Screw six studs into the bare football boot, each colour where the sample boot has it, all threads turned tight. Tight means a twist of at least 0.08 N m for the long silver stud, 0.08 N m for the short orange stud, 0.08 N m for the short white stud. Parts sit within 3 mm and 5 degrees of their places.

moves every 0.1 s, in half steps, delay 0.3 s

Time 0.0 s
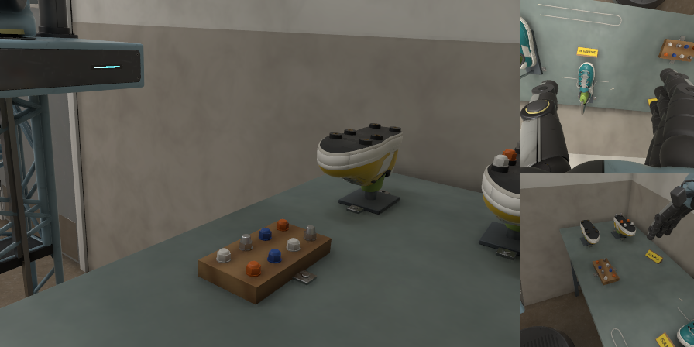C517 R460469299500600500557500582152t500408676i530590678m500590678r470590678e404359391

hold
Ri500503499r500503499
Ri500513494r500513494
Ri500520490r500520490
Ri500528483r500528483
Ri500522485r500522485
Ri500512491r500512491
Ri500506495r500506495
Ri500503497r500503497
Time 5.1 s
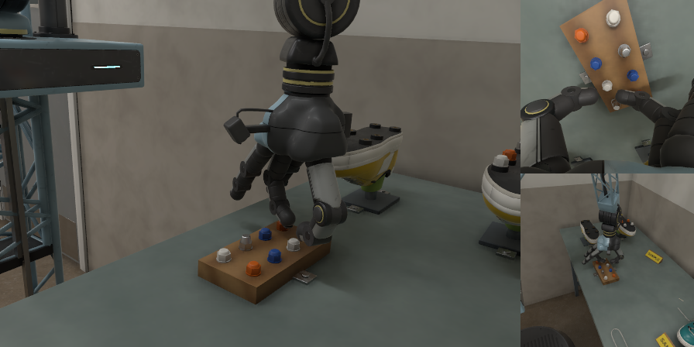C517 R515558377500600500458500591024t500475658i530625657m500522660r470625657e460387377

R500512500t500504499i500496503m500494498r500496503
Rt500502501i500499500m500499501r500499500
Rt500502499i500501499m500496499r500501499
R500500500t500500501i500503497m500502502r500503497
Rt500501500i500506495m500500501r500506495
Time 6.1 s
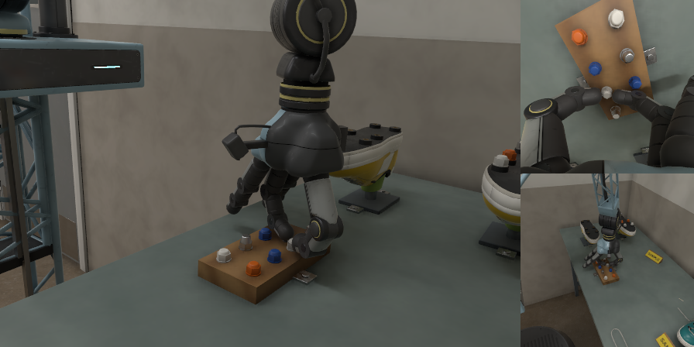C517 R514562377500600500455500590013t500481658i530623659m500516660r470623659e463389376

Rt500501499i500497503m500495497r500497503
Rt500501498i500493506r500493506
Rt500503499i500491508m500495498r500491508
Ri500492506r500492506
Ri500493505r500493505
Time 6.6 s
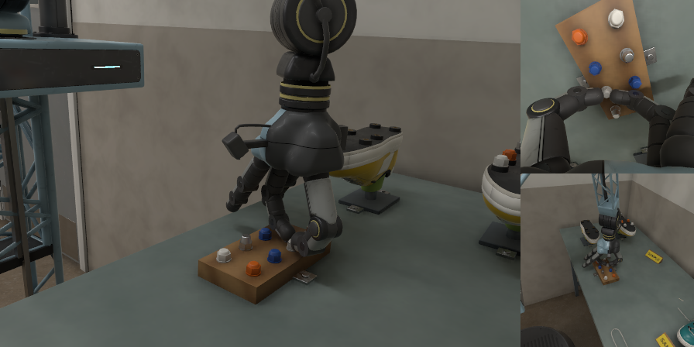C517 R514562377500600500455500590008t500482658i530623659m500514660r470623659e463389376

Ri500496503r500496503
R500500500
R500492500
R500480503500496500500
R504462512500482500500
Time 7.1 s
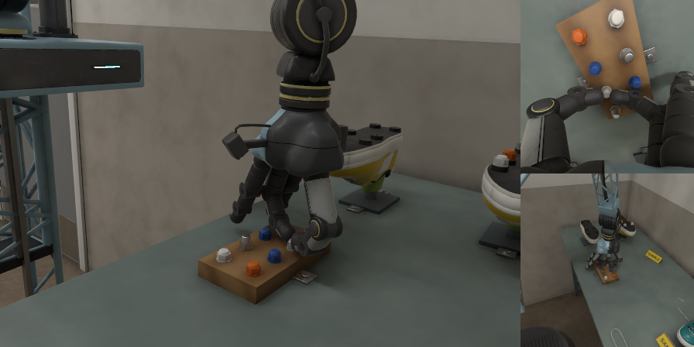C517 R514562377500600500455500590008t500483658i530608670m500513660r470608670e463389376

R510448525500464500500
R518438542500452500500
R522432554500446500500
R526432561500444500500
R527434560500442500500
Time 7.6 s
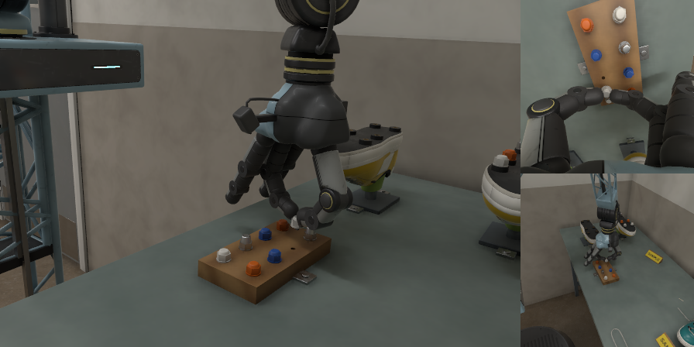C517 R516553381500600500440500580007t500483658i530610669m500513660r470610669e458385376

R527434560500442500500
R527434560501444502500
R527438566501444502500
R529444569502444499500
R533456574502444499500
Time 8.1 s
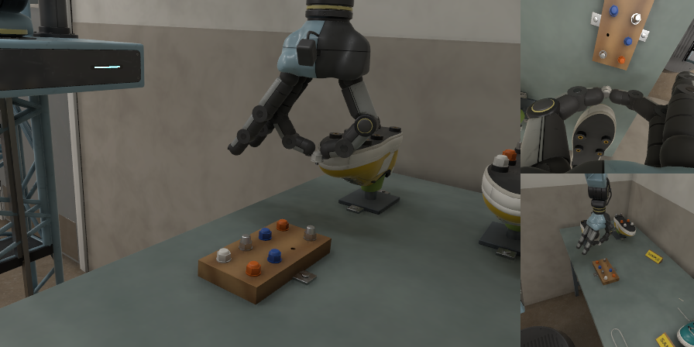C517 R523533399500600499406500533007t500483658i530610669m500513660r470610669e449378379

R533470576501446502500
R529488566501454502500
R521498549500464500500
R511506527502480499500
R503514510
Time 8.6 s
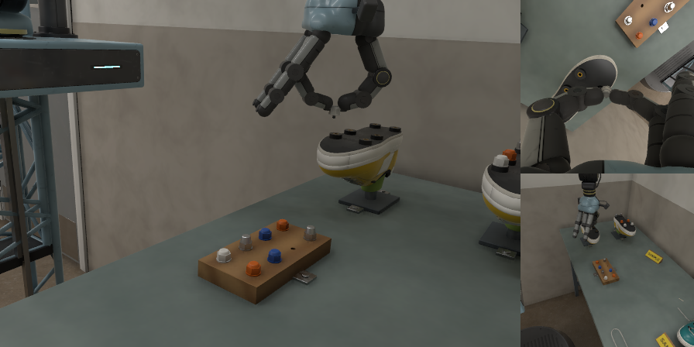C517 R531523416500600500401500488007t500483658i530610669m500513660r470610669e450378380

R500514500
hold
hold
R500500500
hold
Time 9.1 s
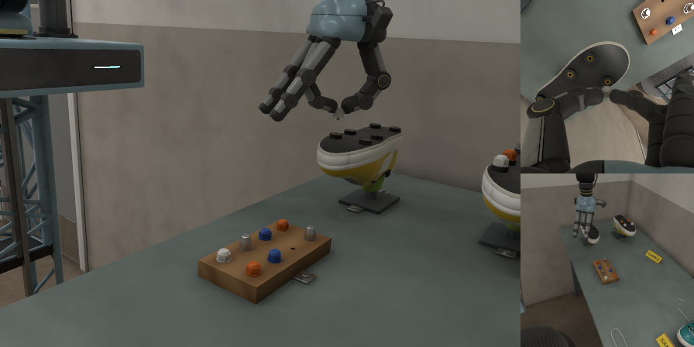C517 R533525421500600500403500475007t500483658i530610669m500513660r470610669e455382379

hold
R499514493
R498526488
R498526494
R497516502
R499508506
R500506503
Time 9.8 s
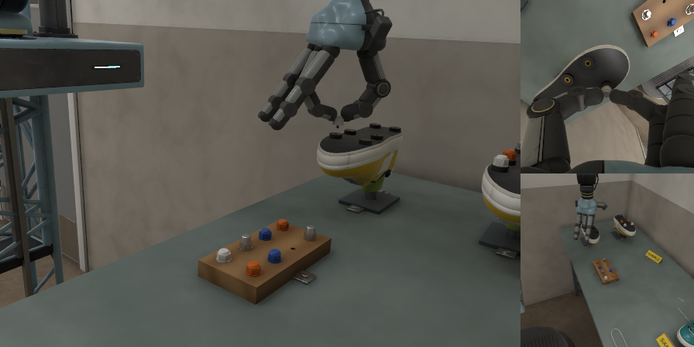C517 R533529419500600500403500476007t500483658i530610669m500513660r470610669e456383379

R500506500
R500506500
hold
hold
R500504500500534500500t500504497i500500499m500494497r500499500
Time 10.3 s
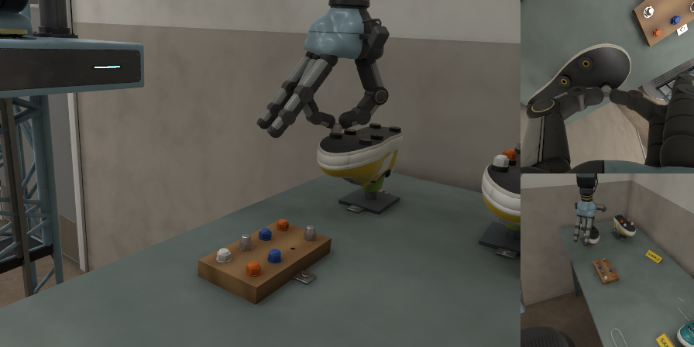C517 R533531420500600500403500476007t500483658i530610669m500513660r470610669e458384379

R500502500500568500500i500499500
R498502501500588500500i500499500r500499500
R500502500500598500500i500502499
R500502500500602500500
R499502498501602502500
R499502498501600502500
